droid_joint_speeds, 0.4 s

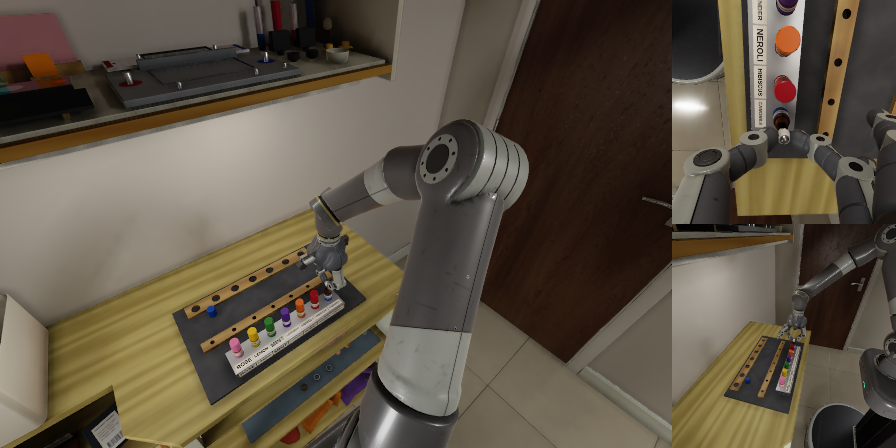R joints 64 36 48 115 -50 50 -11, 517 -198 122, 6 1 -100, 100 7 6, 10, tips 0 -17 176, 30 97 176, 0 16 178, -30 99 175. Torso joints 763. Base. Camera 11 109 842, 64 -42 -65, -56 -83 0

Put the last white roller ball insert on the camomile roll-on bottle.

[0.05, 0.00, -0.02, 0.12, -0.01, -0.26, 0.12, 1.00, 0.000, 0.000, 0.000, 0.000, 0.000, 0.000, 0.000, 0.000, 0.000, 0.000, 0.000, 0.000, 0.000, 0.000, 0.000, 0.000]
